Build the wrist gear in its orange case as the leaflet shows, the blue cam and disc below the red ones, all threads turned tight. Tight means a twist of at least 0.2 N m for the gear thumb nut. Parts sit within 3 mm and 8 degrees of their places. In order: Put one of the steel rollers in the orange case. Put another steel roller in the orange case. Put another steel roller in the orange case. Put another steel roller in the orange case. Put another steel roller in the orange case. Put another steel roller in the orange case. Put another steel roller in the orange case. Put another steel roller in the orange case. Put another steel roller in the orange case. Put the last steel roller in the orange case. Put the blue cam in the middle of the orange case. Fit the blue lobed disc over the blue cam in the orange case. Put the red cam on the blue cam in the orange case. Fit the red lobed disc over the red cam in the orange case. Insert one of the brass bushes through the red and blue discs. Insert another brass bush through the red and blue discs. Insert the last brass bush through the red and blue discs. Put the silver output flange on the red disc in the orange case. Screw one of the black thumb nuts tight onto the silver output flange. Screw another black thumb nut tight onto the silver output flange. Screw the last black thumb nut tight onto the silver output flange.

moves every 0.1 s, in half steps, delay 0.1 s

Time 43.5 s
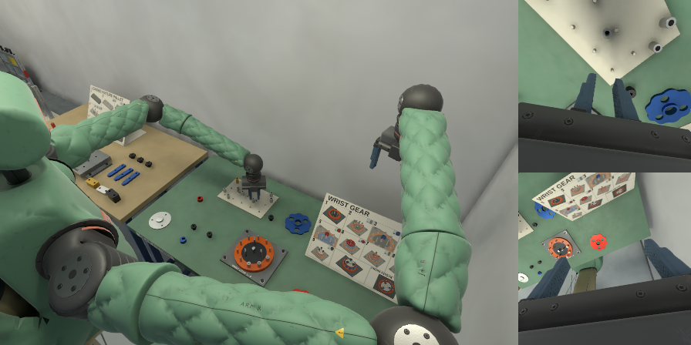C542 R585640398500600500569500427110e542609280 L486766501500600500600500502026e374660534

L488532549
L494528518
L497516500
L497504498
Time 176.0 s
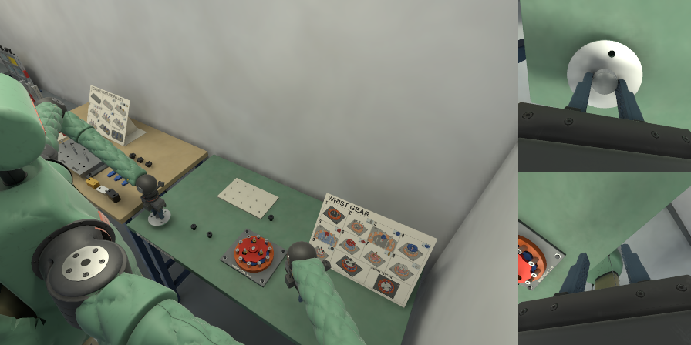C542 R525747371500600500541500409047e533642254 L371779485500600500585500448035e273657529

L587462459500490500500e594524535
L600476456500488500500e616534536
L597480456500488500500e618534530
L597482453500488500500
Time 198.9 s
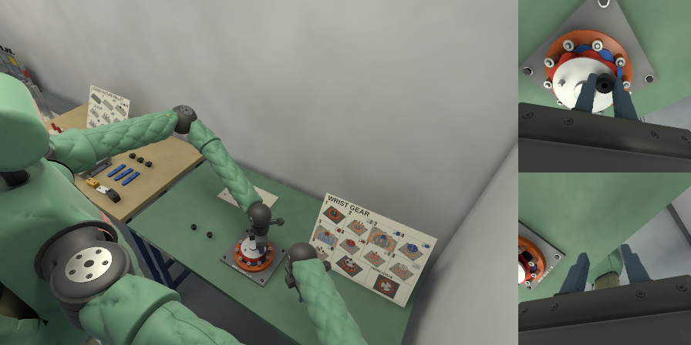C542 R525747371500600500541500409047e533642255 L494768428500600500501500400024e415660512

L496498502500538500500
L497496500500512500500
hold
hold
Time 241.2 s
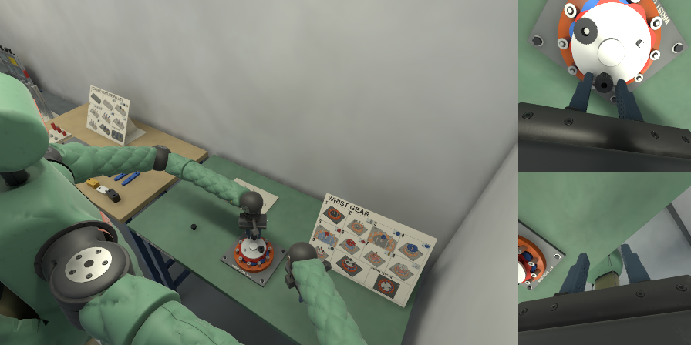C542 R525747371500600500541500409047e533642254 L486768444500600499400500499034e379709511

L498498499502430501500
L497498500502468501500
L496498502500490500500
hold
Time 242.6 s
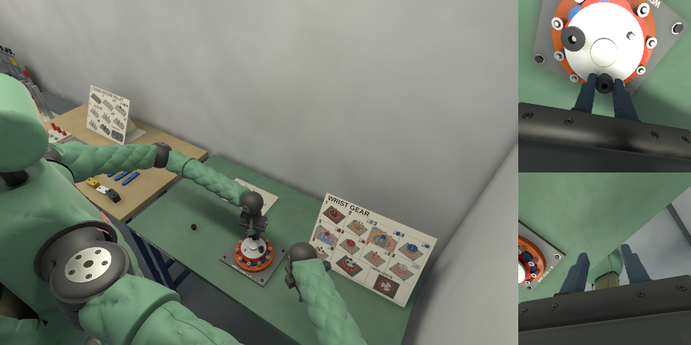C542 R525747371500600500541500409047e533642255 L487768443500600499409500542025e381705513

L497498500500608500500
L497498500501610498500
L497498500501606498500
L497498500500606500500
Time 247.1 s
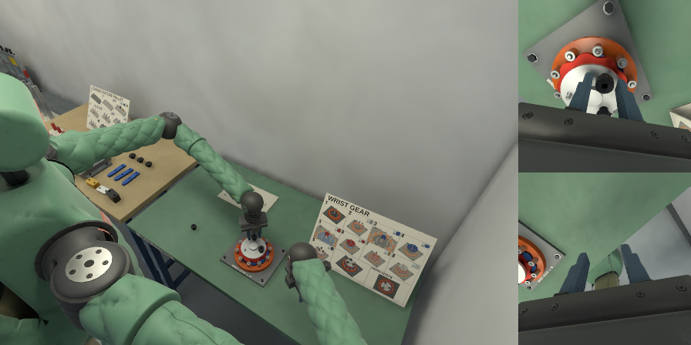C542 R525747371500600500541500409047e533642254 L486768444500600500594500534034e394675521

L497498500501394498500
L497498498500394500500
L498498499500394500500e491542485
L498498499500394500500
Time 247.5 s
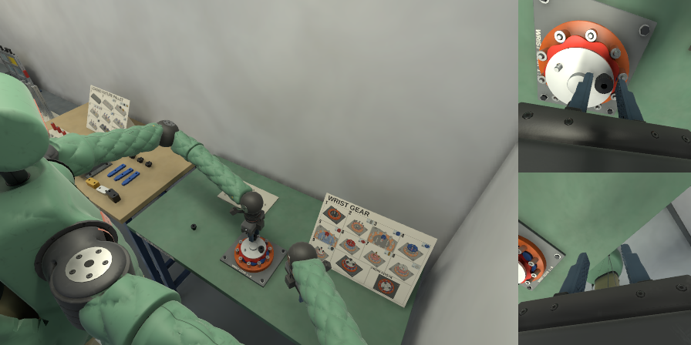C542 R525747371500600500541500409047e533642254 L486768444500600500544500590034e390684520

L497496500501392498500
L496498499501394498500
L496498499500392500500
L497498500500394500500
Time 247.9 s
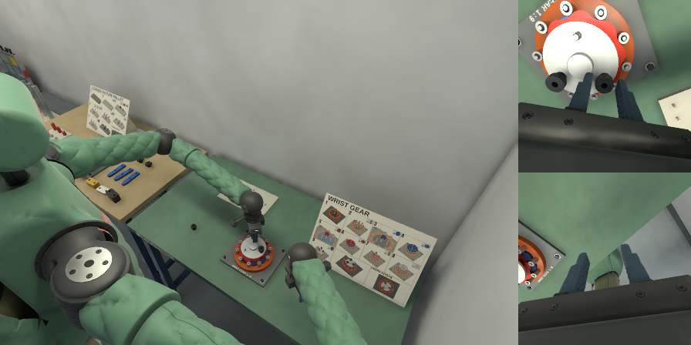C542 R525747371500600500541500409047e533642254 L487768444500600500468500595034e385693518

L497498500502394501500e493544477
L498498499500394500500
L498498499500394500500
L496498499500394500500
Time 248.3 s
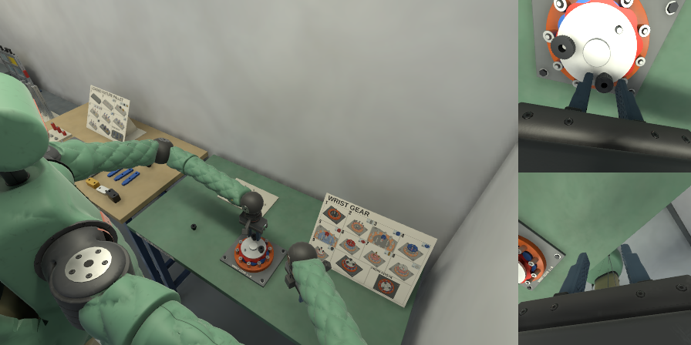C542 R525747371500600500541500409047e533642254 L487768444500600499411500545034e381703514

L497498500500392500500
L497498500502398501466
L497498500502428501500
L498498499501466498500
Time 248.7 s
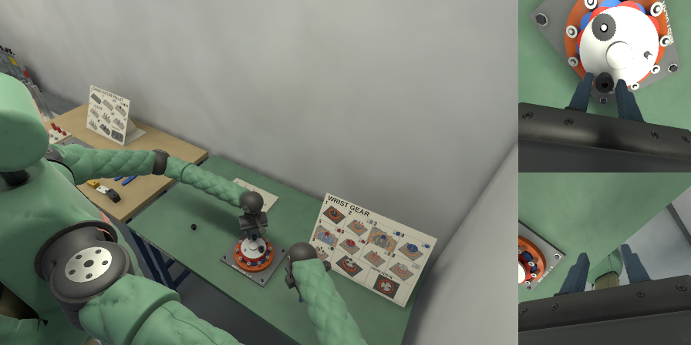C542 R525747371500600500541500409047e533642254 L486768444500600499404499471034e377714507

hold
hold
hold
L497498500500500500500
hold
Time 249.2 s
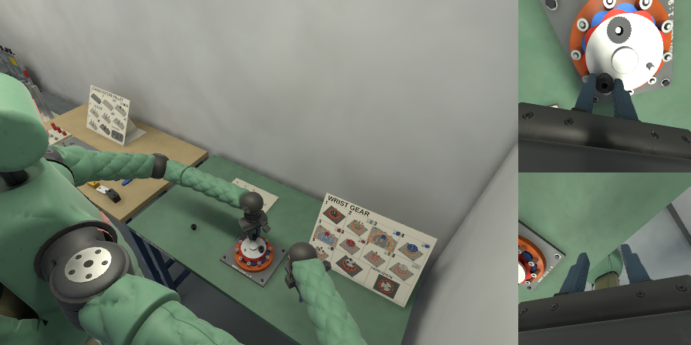C542 R525747371500600500541500409047e533642255 L487768444500600500410500457025e376717506

hold
L497498500500544500500e519474515
L497498500500586500500
L497498500500604500500
L497498500500606500500
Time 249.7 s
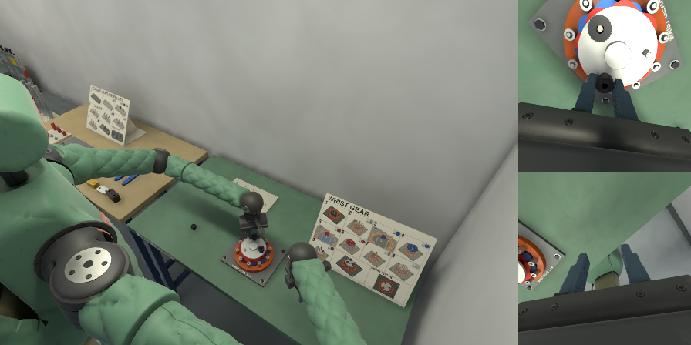C542 R525747371500600500541500409047e533643254 L487768444500600499400500495025e378712509

L497498500501608498500
L497498500501606498500
L497498500500608500500
L497498500500606500500e531446516
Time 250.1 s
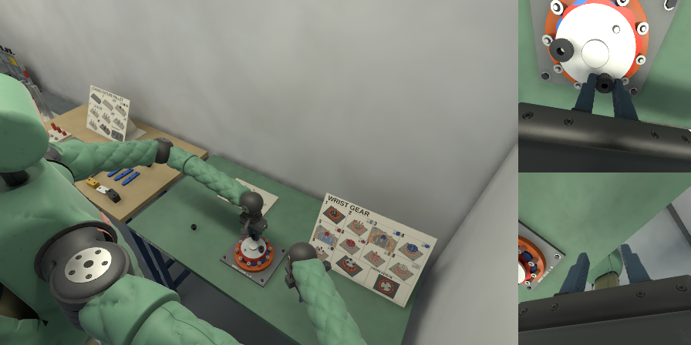C542 R525747371500600500541500409047e533643254 L487768444500600499425500566025e382702514

L497498500500608500500
L497498500501608498500
L497498500501608498500
L497498500500608500500
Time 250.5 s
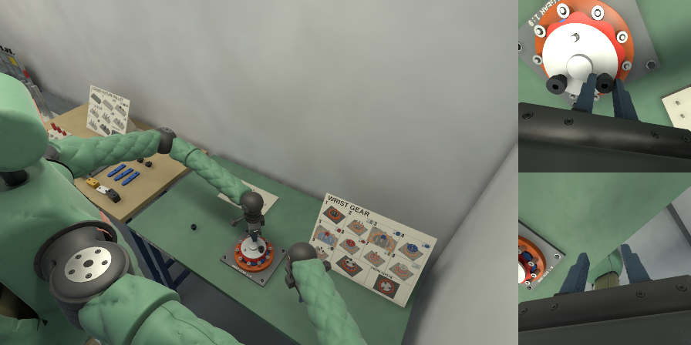C542 R525747371500600500541500409047e533642255 L487768444500600500492500600025e387691518

L497498500500606500500
L497498500500608500500
L497498500500608500500
L497498500500608500500e529458502
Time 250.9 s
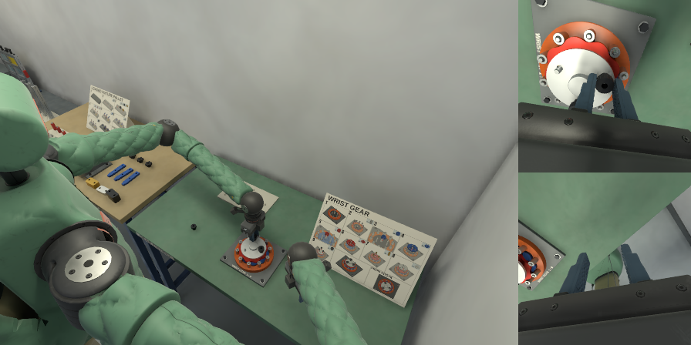C542 R525747371500600500541500409047e533642254 L487768444500600500565500576025e391682520

L497498500500606500500
L497498500500608500500
L497498500500606500500
L497498500500608500500
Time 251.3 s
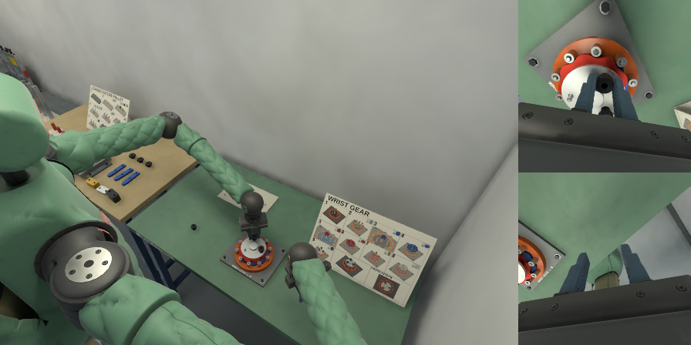C542 R525747371500600500541500409047e533642254 L487768444500600500600500509025e395673521

L497498500500606500500e525464497
L494498501500608500500
L494498501500608500500
L494498501500606500500
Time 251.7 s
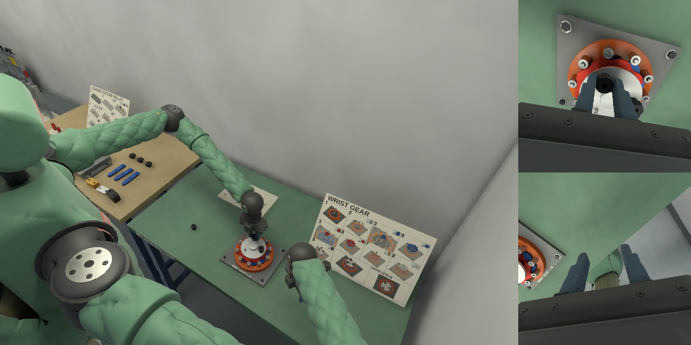C542 R525747371500600500541500409047e533642254 L487768444500600500577500436025e399665522

L496498502500604500500
L496498502500606500500e529468489
L496498502500606500500
L496498502500602500510
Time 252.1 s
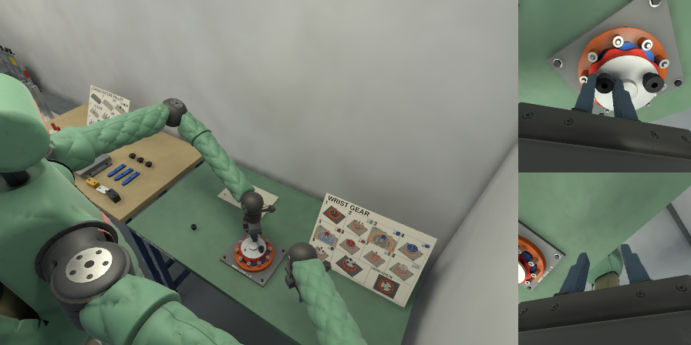C542 R525747370500600500541500409047e533642254 L487768443500600500511500401025e403658521

L496498502500570500500
L496498502500534500500
L496498502500512500500
hold
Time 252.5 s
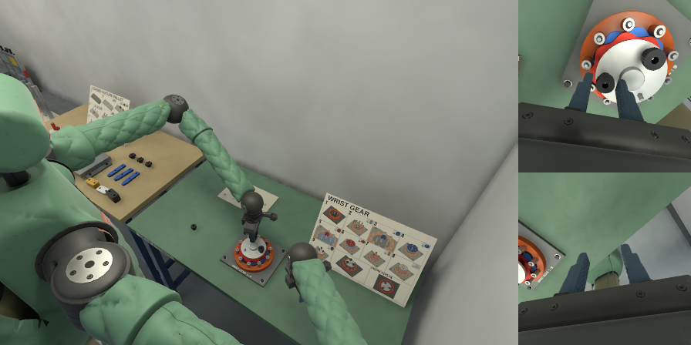C542 R525747371500600500541500409047e533643254 L486768444500600499469499405035e405653520

hold
L497496498
hold
hold
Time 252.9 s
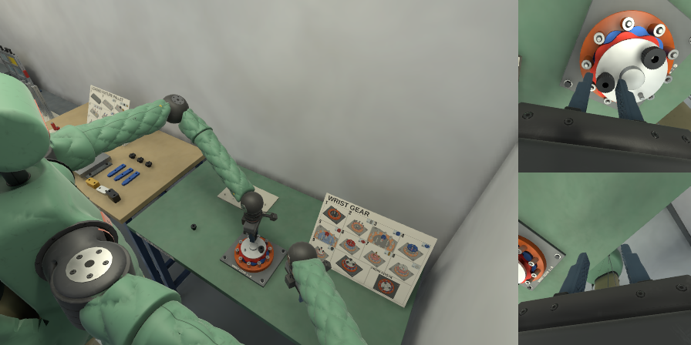C542 R525747371500600500541500409047e533642254 L486768444500600499468499405035e405653520

hold
L497498500501458498500
L497498500501414498500
L497498500500394500500
L497496500500394500500e491534498
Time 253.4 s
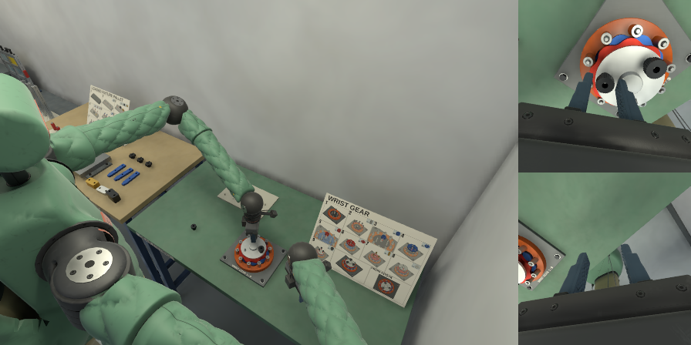C542 R525747371500600500541500409047e533642254 L487768444500600500498500400035e404656521

L497498500500392500500
L498498499500394500500
L497498500500392500500
L496496499501394498500
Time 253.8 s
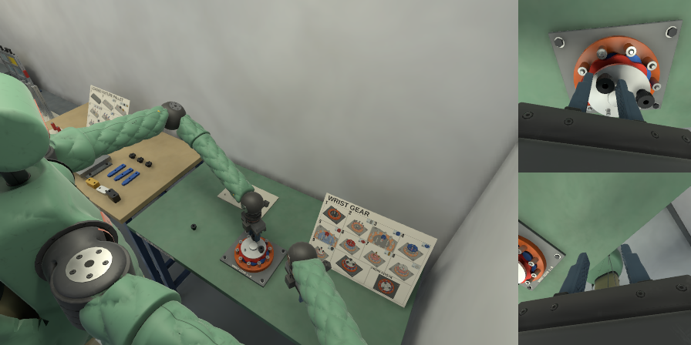C542 R525747371500600500541500409047e533642254 L487768444500600500569500427035e400663521

L496498499501394498500
L497498500500396500500e489538494
L497498500500394500500
L497498500500392500500
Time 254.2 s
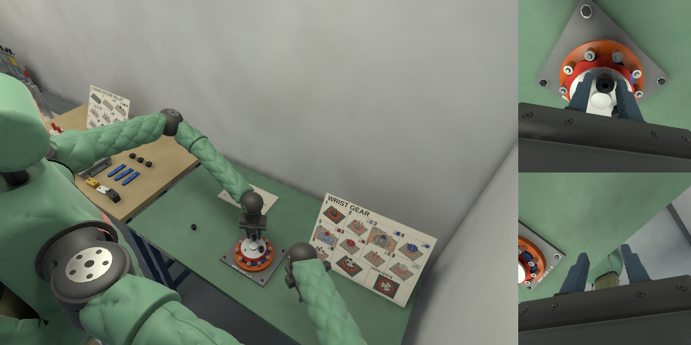C542 R525747371500600500541500409047e533642254 L486768444500600500600500495035e396670522

L497498498501392498500
L497496500501394498500
L497498500501392498500
L497500500500390500500e489542489
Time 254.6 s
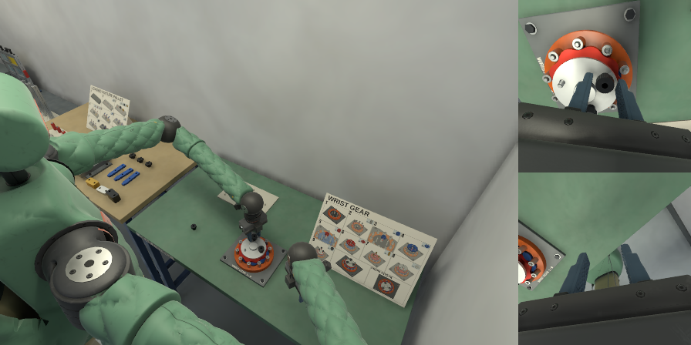C542 R525747371500600500541500409047e533642254 L487768444500600500575500566035e392679521

L498498499500394500500
L498496499500394500500
L496498499500396500500
L497498500501394498500
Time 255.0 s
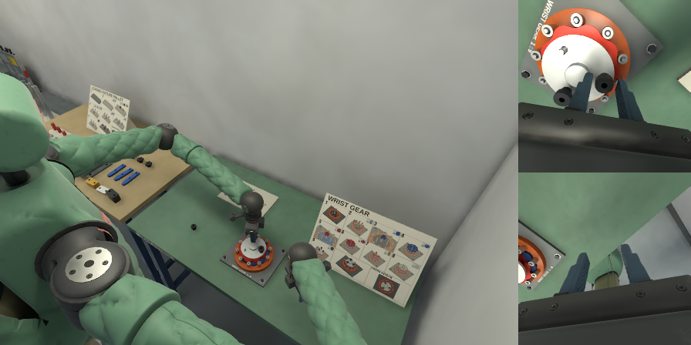C542 R525747371500600500541500409047e533642254 L487768444500600499507501600035e388688519

L496498499501394498500
L497498500500392500500
L498498499500392500500
L498498499502394501500e494544475
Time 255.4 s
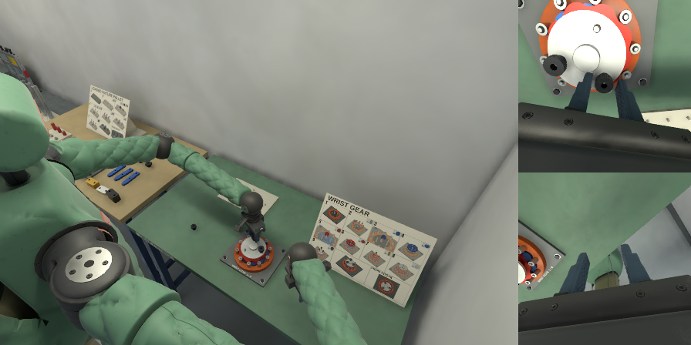C542 R525747371500600500541500409047e533642254 L486768444500600499434501576035e383698516

L496498499502392501500
L497498500501394498500
L498498499501392498500
L498496499500400500465
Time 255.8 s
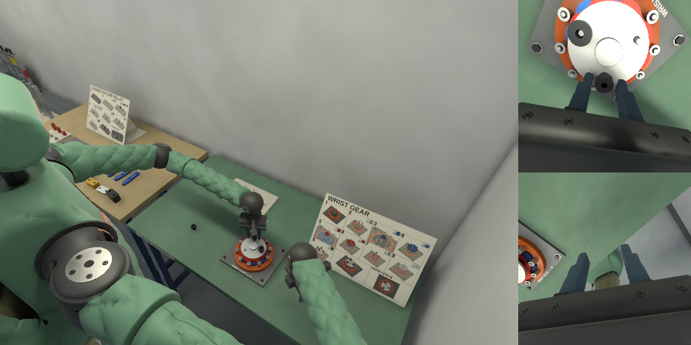C542 R525747371500600500541500409047e533642254 L486768444500600500400500508035e379708511

L497498500500432500500
L497498500500466500500
L496498502500488500500
hold
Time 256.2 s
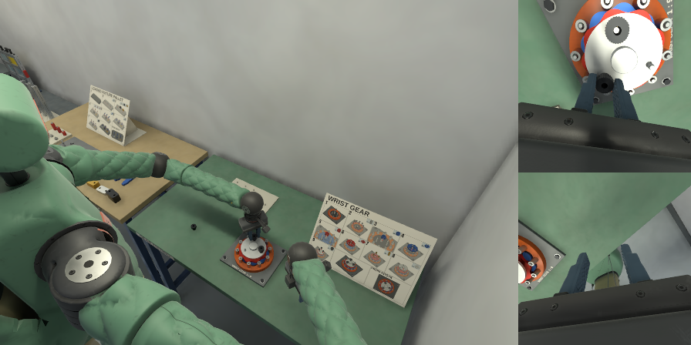C542 R525747370500600500541500409047e533642254 L487768444500600500409500458025e377716506

hold
hold
hold
L497498500500544500500
L497500500500586500500e528452526
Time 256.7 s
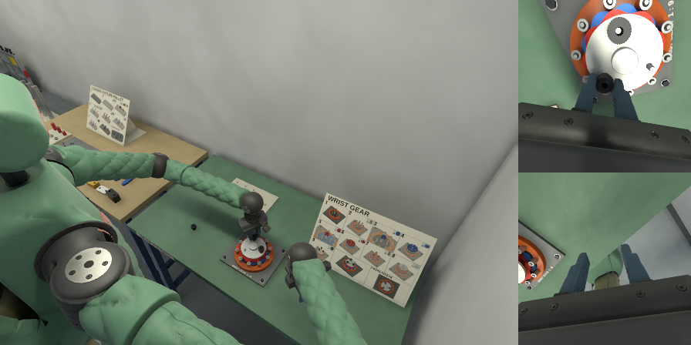C542 R525747371500600500541500409047e533642254 L487768444500600499409500459025e376716506

L496500502500606500500
L496500502501608498500
L496500502503608500500
L496500502503608500500
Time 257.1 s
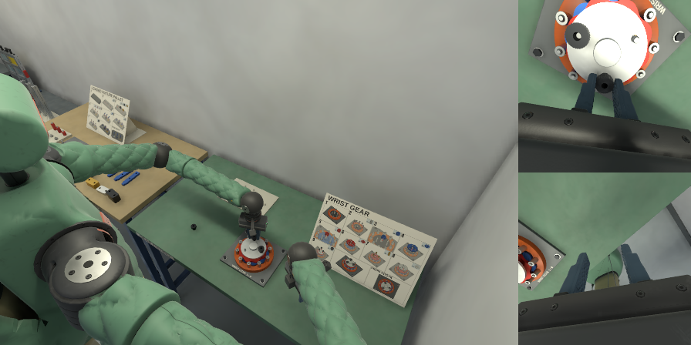C542 R525747371500600500541500409047e533643255 L487768444500600499405500532025e380706512

L497500500500608500500
L497500500500610500500
L497500500500610500500
L497500500501608498500e529450512
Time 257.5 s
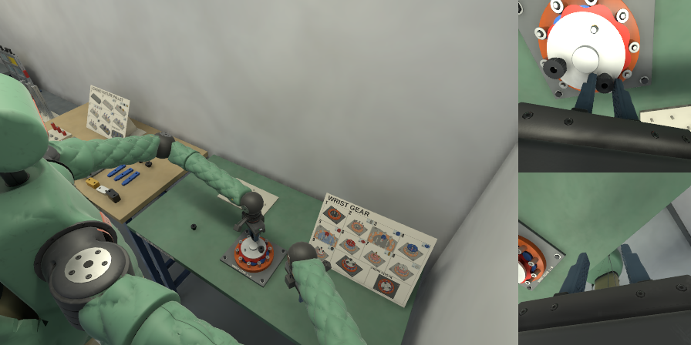C542 R525747371500600500541500409047e533643254 L486768444500600499455500589025e385696517

L497500500501610498500
L497498500500608500500
L497498500500608500500
L497498500500608500500
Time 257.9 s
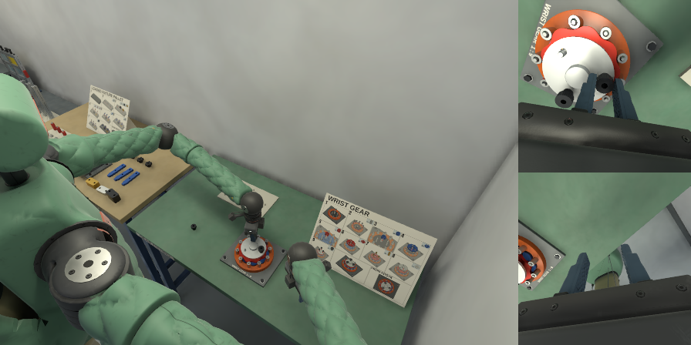C542 R525747371500600500541500409047e533642254 L486768444500600500531500595025e389686520

L497498500500608500500
L497498500500606500500
L497498500500606500500e528460499
L497498500500606500500
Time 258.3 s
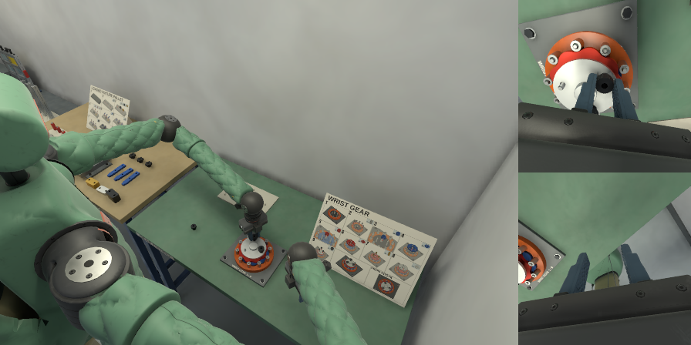C542 R525747371500600500541500409047e533642254 L487768444500600500589500546025e393677521

L497498500500606500500
L497498500500608500500
L496498499500608500500e529462495
L496498499500608500500
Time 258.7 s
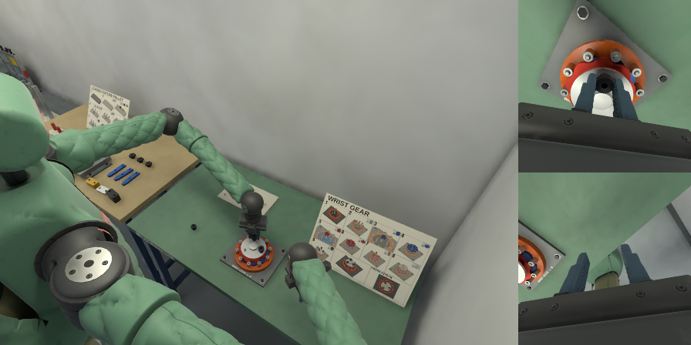C542 R525747371500600500541500409047e533642254 L487768444500600500596500471025e397669522

L496498499500608500500
L494498501500604500500
L497496500500486500500
L497496500
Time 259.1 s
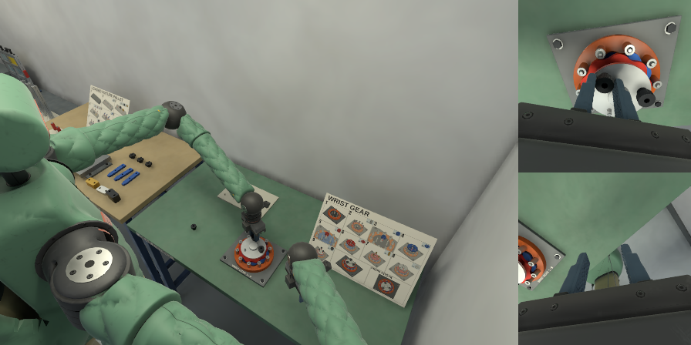C542 R525747370500600500541500409047e533642254 L487768444500600500555500416026e401661521

hold
hold
hold
L497496500501500498510
L497494500
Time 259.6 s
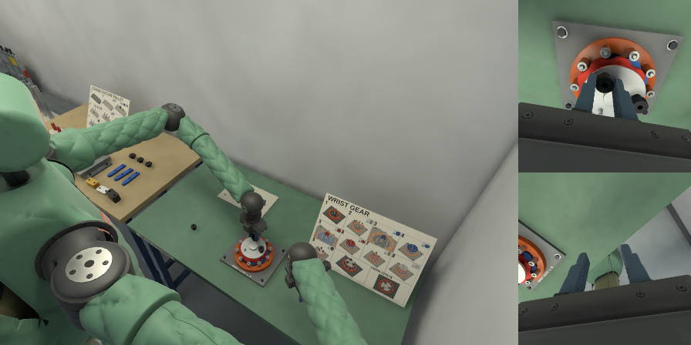C542 R525747371500600500541500409047e533642254 L487768443500600499575500434025e400664522

L496478502
L488462506502498501500
L455462516500490500500
L421474527500482500505
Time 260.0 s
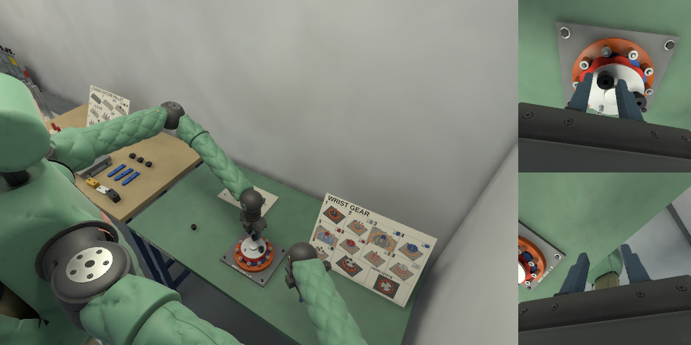C542 R525747371500600500541500409047e533642254 L486765444500600500575500434035e399661523

L399488539500476500500e423492541
L395500541500472500500
L395506541500470500500
L396508541500468500500
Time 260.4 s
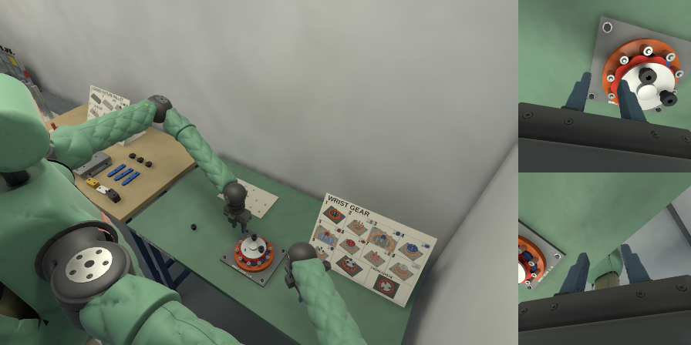C542 R525747371500600500541500409047e533642254 L468762451500600500585500447040e383659531

L396508541500468500500
L394510540500470500500
L396508541500470500500e400498522
L393508541499470502500
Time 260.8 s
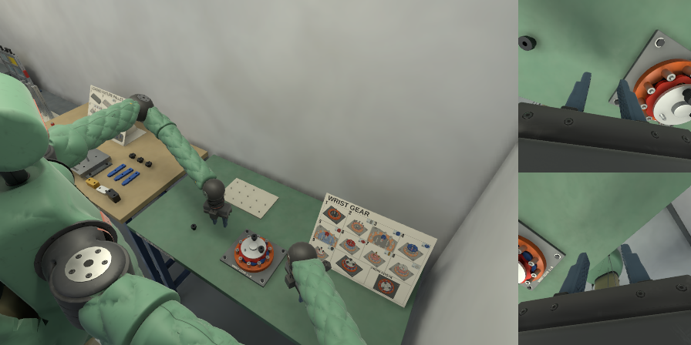C542 R525747371500600500541500409047e532642254 L447764460501600500595499467040e360661538

L396508541500470500500
L396514541500470500500
L402522538500470500500
L413532534500474500500
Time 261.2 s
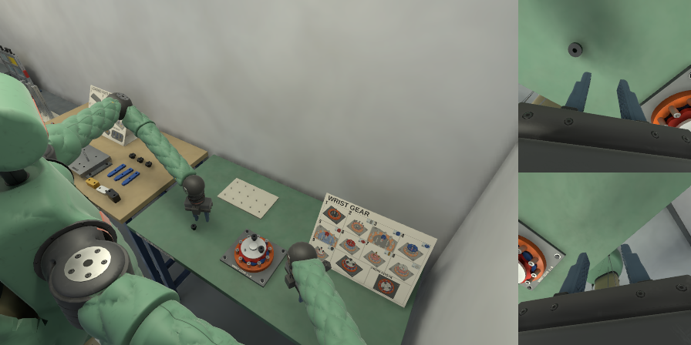C542 R525747371500600500541500409047e532642254 L425766468501600500599499489040e335660541

L444536520500486500500
L477534507e494510498
L497520500
L500506500502500501500
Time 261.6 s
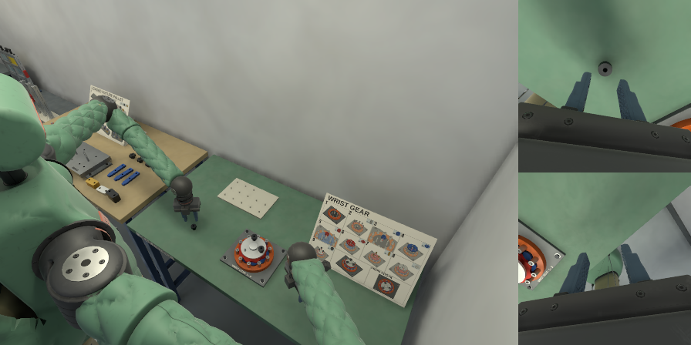C542 R524747370500600500541500409047e532642254 L413773473501600500600499501040e322663541

hold
hold
hold
hold
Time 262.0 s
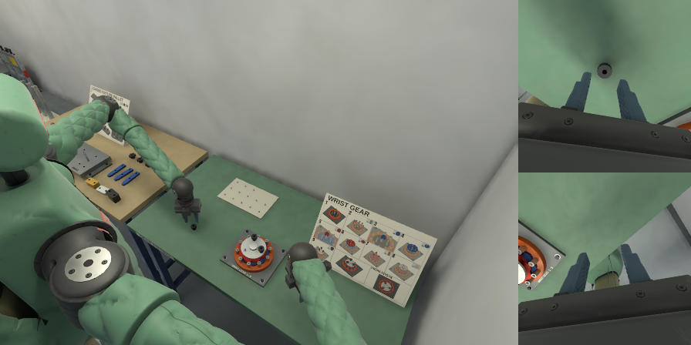C542 R525747371500600500541500409047e532643254 L413774473500600501600500501040e323663541

L497500500
hold
hold
L497498500
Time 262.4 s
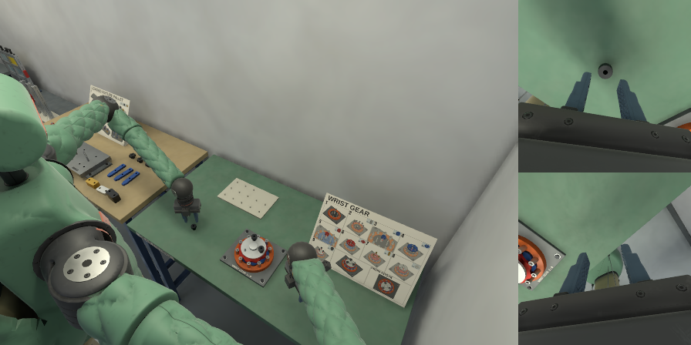C542 R525747371500600500541500409047e532643254 L413775473500600501600500501040e323663541

hold
hold
L497532500
L498564499
L498560499497500500500
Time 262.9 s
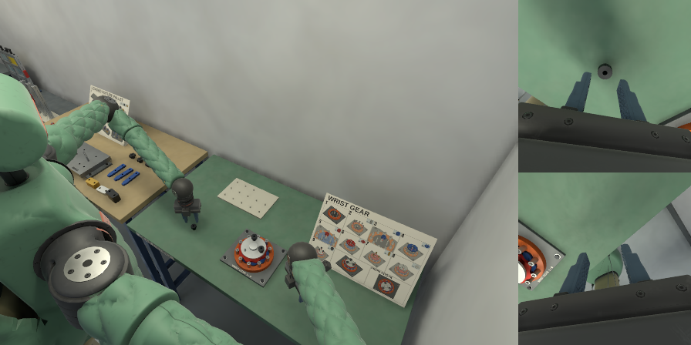C542 R525747370500600500541500409047e532643254 L413777473500600501600500501040e324664540

L497534500
L497512500
hold
hold
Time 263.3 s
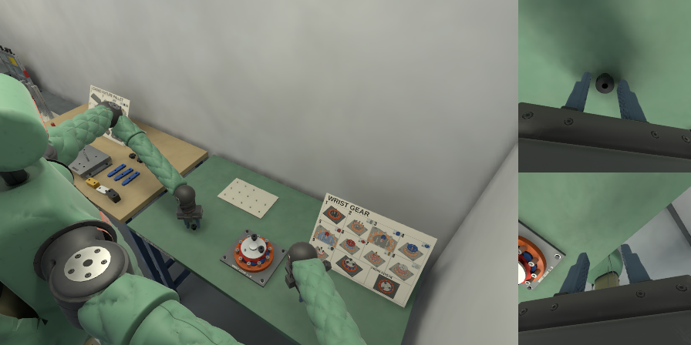C542 R525747371500600500541500409047e532643254 L413786473500600499600500501040e325669539

L498498499501500498460
hold
L497498500
hold
